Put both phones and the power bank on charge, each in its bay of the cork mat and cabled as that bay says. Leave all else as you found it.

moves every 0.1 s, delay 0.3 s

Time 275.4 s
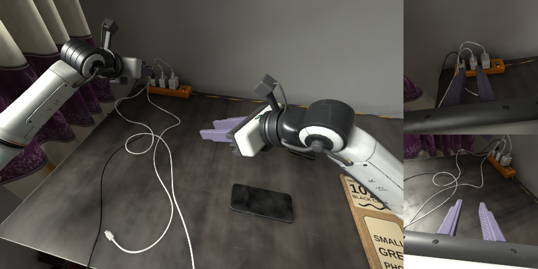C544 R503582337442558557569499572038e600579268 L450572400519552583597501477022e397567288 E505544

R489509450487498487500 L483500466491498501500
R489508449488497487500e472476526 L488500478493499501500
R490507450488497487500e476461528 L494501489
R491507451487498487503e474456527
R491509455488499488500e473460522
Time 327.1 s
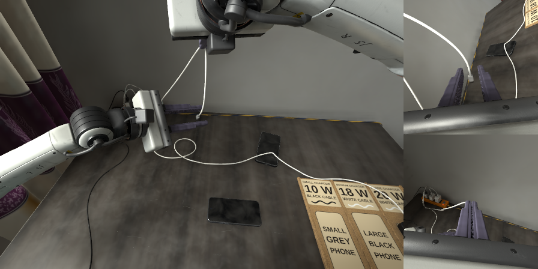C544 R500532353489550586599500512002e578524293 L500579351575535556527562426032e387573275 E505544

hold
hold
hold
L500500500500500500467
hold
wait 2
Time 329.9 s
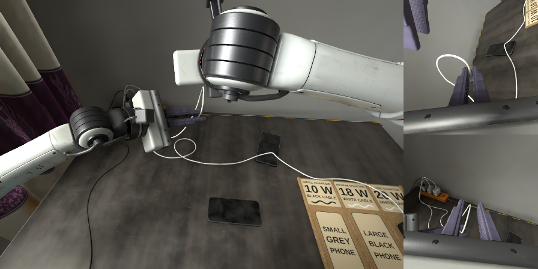C544 R500550353489550586599500512030e580534293 L499579351575535557527562426009e387573275 E505544

R515480473500498498508e514480493
R517488479499494494500e522482490
R517501490498488489518 L499500500
R516511500498484484500 L494502498497498501500
R516518506498481482510 L488505496493496502500
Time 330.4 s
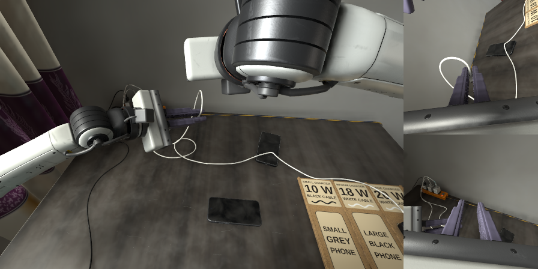C544 R506542343488550586599498515030e585529291 L499579351575535556527562426009e387573275 E505544

R516521508497480481500 L480508493488493502500
R517521508497480481510 L472510490484490503500
R516520508498480481500 L466512487481489505500
R516521508498480481510 L464513486479488505500
R517521508497480481500 L463514486479487505500
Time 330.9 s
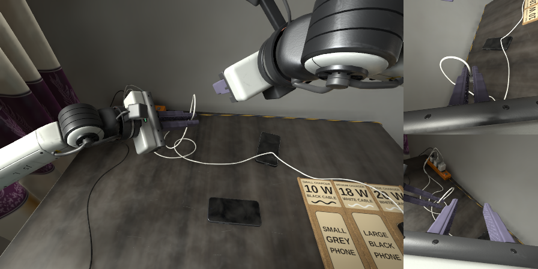C544 R515550344478559578583470546067e600529283 L492582349569544557532552421009e384571273 E505544

R517520508497480481510 L463514485479487505500
R518520507498480481500 L463513485479487505500
R518521507498480481509 L464513484479488505500
R518521508498480481500 L466512485480488505500
R518520508498480481510 L469510486482489505500
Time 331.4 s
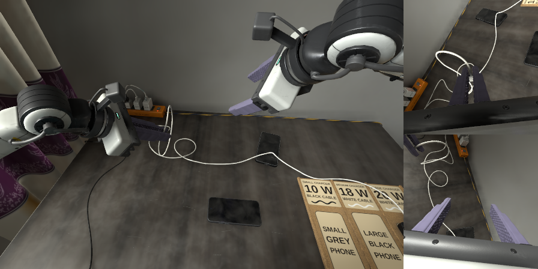C544 R524562348474571565545449573088e609531277 L472589341551571549549523416009e377564270 E505544

R519520508497480481500 L476508490486492504500
R519520508497480481510 L485505493491495502500
R519520508498480481500 L493503497495497501500
R519520508498480481500 L498501499
R520520508498480481500
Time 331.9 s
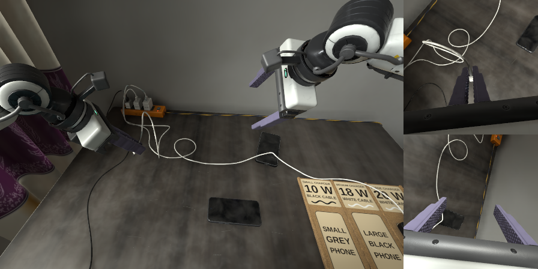C544 R534573353479583552495445584116e610531276 L456595334537587532563501423009e375558269 E505544

R520519508498480481500
R520519508498480481500
R520519509498480481500
R520519509498480481500
R520519509498480481500
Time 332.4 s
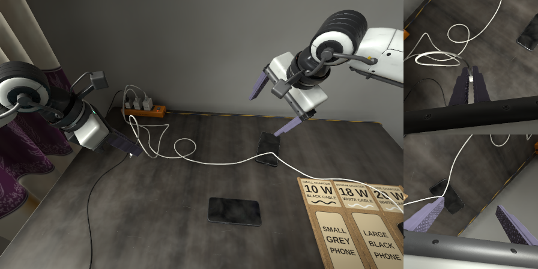C544 R545584357492590543446460574117e607531278 L455595333536588530565500424009e375558269 E505544

R520520509498481482500
R519521509498482483500
R515527509498485486500e493504505
R512534509499490490500 Le498496499
R508541508500495494500
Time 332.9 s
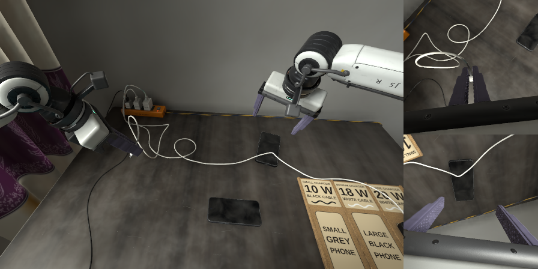C544 R556595362508592539413488548117e603531282 L455595333536588530565500424009e375558269 E505544

R503544506
R501536504
R501523503
R501511502
hold
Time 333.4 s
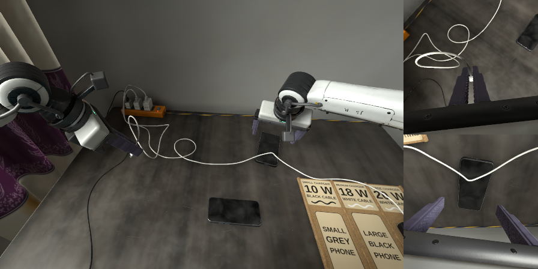C544 R561614366515591539407501536117e599538285 L455595333536588530565500424009e374557269 E505544

hold
hold
R499507499500499500486
R499514499500499500481
R499518498
R499516499
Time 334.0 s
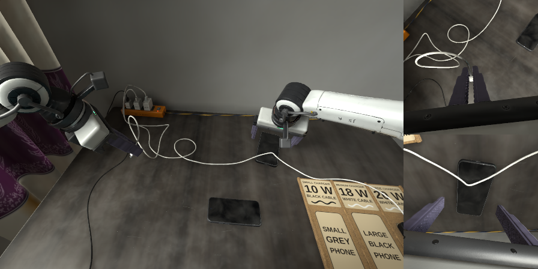C544 R561620367515591539407500536117e598541285 L455595333536588530565500424009e374557269 E505544

R499510499500499500500
hold
hold
R501499500500500500460
R500500500500500500460
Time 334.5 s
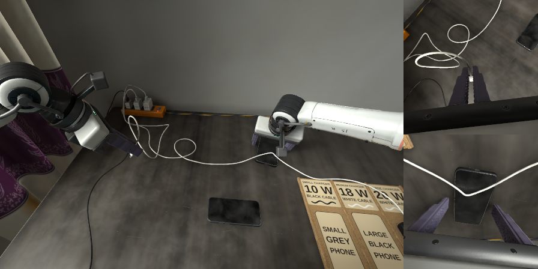C544 R561628366515591539406500535098e598545285 L455595333536588530565500424009e374557269 E505544

R500500500500500500460
R500500500500500500490
R500500500500500500490
R500500500500500500490
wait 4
R503498508 L506496500501502498500
R506497517 L514491499503504496500
R509496528 L524484498504507493500
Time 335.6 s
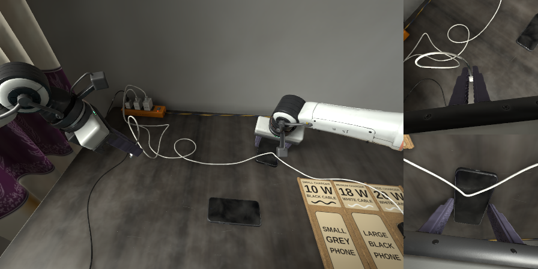C544 R561628366515591540406500534076e598545285 L455595333536588530565500424009e374557269 E505544

R512493534 L533478497505510490500
R511482530 L539475496506511488500
R507471519501501501500 L541473496507511487500
R500465506499502502500 L541472495507512487500
R495469495497503504500 L541472495507512487500
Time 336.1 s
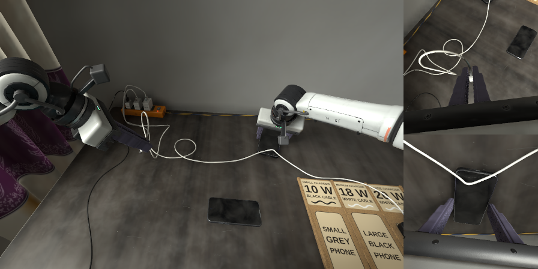C544 R565626377514591539406500534076e592545288 L465589333548582531556498417009e376558270 E505544

R490478488495506508500 L540472496507512487500
R487488483493508511500 L540472495507512487500
R485493481492509513500 L540472495507511487500
R484495480492509513500 L540472495507511487500
R484495479492509513500 L539472494507512487500
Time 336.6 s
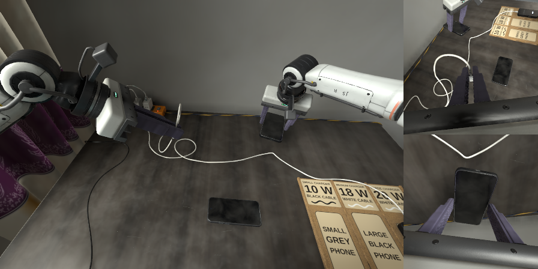C544 R564612379510593534408495540076e591539289 L488574330572564527536499407009e382563276 E505544

R483495480492509513500 L538473494507511488500
R484494480492509513500 L534478495506510489500
R484494480491509513500 L528485496505508491500
R484494480491509513500 L519495497503505494500
R484494480492509513500 L512504499502503496500
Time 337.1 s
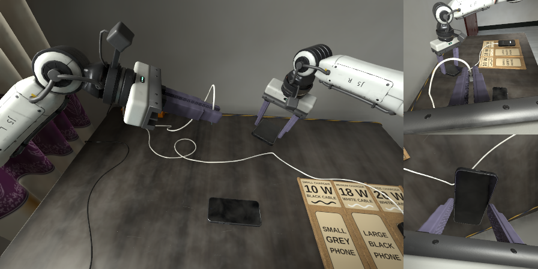C544 R555608368491598520420481557076e594539287 L509558327589542516515505401009e394569284 E505544

R483493481492509513500 L507513501
R483493481492509513500 L503519502
R483493481492509513500 L501520502
R484493481492509513500 L502516502
R484492481491509514500 L501509501
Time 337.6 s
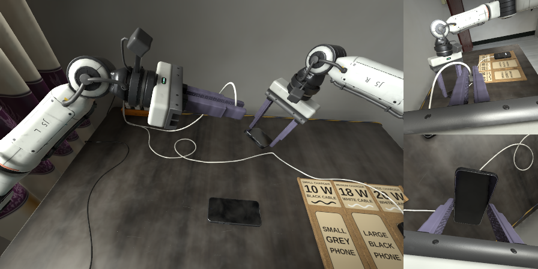C544 R546605357469595508437473573076e599542284 L519557326594532509506510401009e401574286 E505544

R484492481491509514500 L500503500
R484492482492509513500
R484492482492508513500
R484492482491508514500
R484492482491509514500
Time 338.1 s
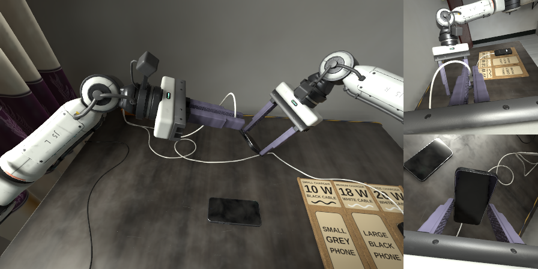C544 R537601347447584501459473587076e606546279 L520564327594532509506509401009e401577284 E505544

R484491482492509513500
R485491482492509513500
R486492483492508513500
R487493485493507512500
R489494489495506509500
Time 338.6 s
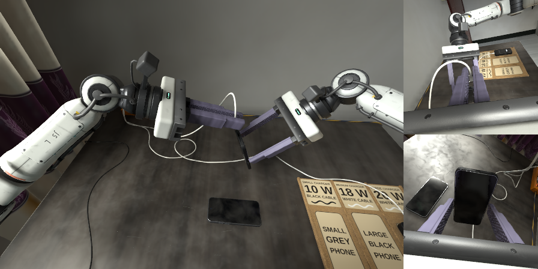C544 R528597337427569500480480596076e613552271 L520564327594532509506509401009e401577284 E505544

R493496492496504505500
R497497496498502503500
hold
hold
hold
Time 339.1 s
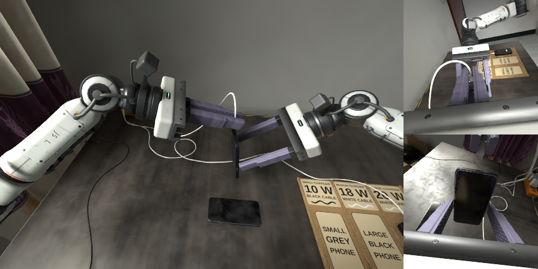C544 R522594330416554503496489599076e618557264 L520564327594532509506509401009e401577284 E505544

L500503500498501499500
L500507500496502497500
L501508500496502498500
L501507500495501499500
L501505500494501500500
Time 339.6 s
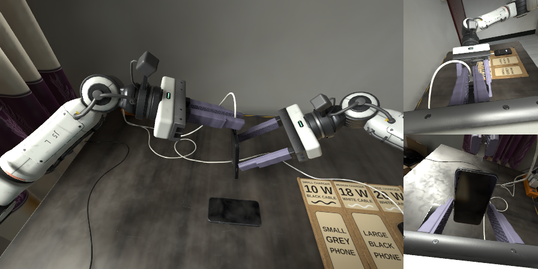C544 R522594330416553503497489599076e618557264 L520565327594532508506508401009e401578284 E505544

L500504501493501500500
L500503501495501500500
L500503501
L500503502
L500503502
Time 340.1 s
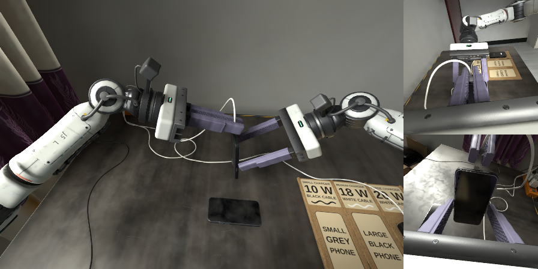C544 R522594330416553503497489599076e618557264 L520568327595530502503497400009e403580283 E505544

R499498500500499501500 L500504504500499501500
Re500498501 L500504505
L500503506
L500502505
L500503506502499501500
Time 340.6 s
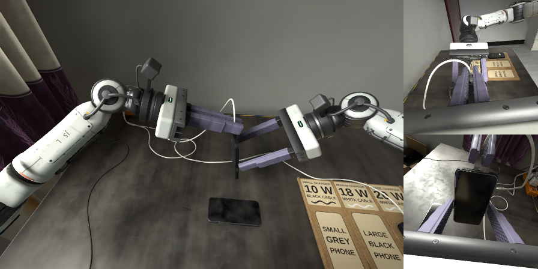C544 R522594330416554503497490599076e618557264 L520569328595530501502495400009e403580284 E505544

L500503506503499501500
L500504503506498501500
R499497497 L500504501509498500500
L500506498509498500500
L500507497507498501500
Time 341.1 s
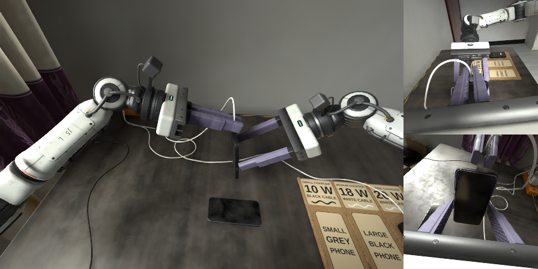C544 R522594331416554503498491600076e618556264 L521569329595530501502496400009e404580284 E505544

L501510497505499501500
L501512499
L501514500
L502515501
L502515501
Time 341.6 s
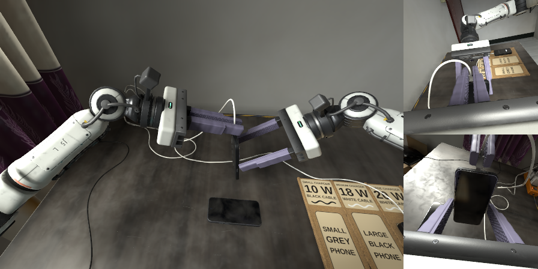C544 R523595330416555502496490599076e618556264 L521570328596529508505510401009e402581281 E505544

L501515500
L501514500
hold
L501511500499500503500
hold
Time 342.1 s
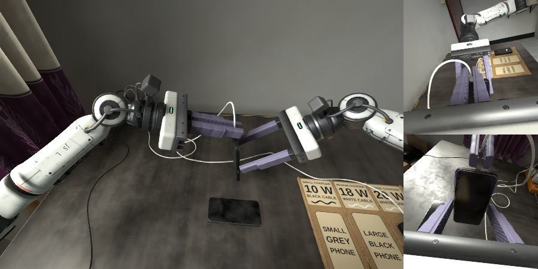C544 R523596330417556502497491599076e618556264 L521572328596528507505510401009e402583280 E505544

hold
L501507500
L500502499
L500498499
L499496499
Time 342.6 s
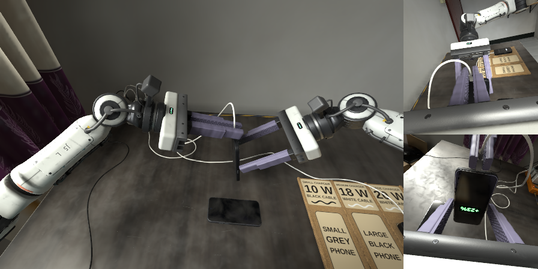C544 R523596330417556502496490599076e618556264 L521572328596528507505510401009e402583280 E505544

L499496499
L500497499
L500498499
hold
hold
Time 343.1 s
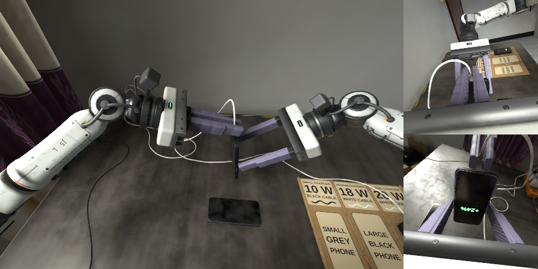C544 R522593330416554502496490599076e618556264 L520569328595530507505509401009e401581282 E505544

L500499499500500500520
hold
hold
hold
hold
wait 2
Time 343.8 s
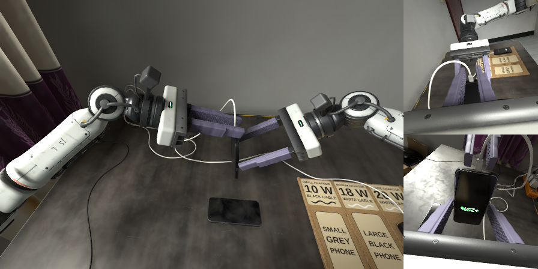C544 R522593330415553502496490599076e618556264 L521569327595530507505510401029e401580282 E505544

hold
hold
hold
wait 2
L496499500
L489496499
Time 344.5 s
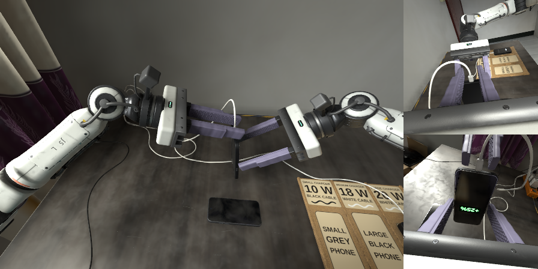C544 R522594330416553502496490599076e618556264 L520569327595530507505509401029e401580282 E505544

L478493498
L467490497
L463493499499498502500
L466501501496495506500
R502500499499501499500 L471509504494493510503
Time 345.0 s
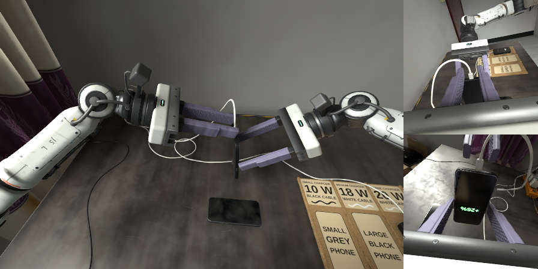C544 R522593330415553502496490599076e618556264 L515567327595530508505509401029e398579280 E505544

R507501498497503498500 L475515505493491512500
R514502497495507496500 L478519506492489514505
R520503495492510494500 L478520507491488514500
R526504494490512492500 L478520507491488514505
R528505493489512491500 L478520506491489514500
